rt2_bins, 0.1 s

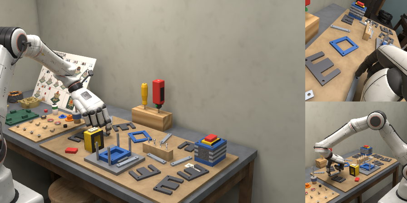R 641 100 840, 21 -3 -98, -15 -99 0, 52, tips 21 16 177, 22 117 178, 9 62 105, -14 57 94, -30 55 85. Base. Camera -415 -1049 1496, 73 59 -33, 62 -78 -2

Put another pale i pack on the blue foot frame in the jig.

0 128 128 127 128 128 128 157 128 128 128 128 128 128 128 128 128 128 128 128 128 128 128 128 128 128
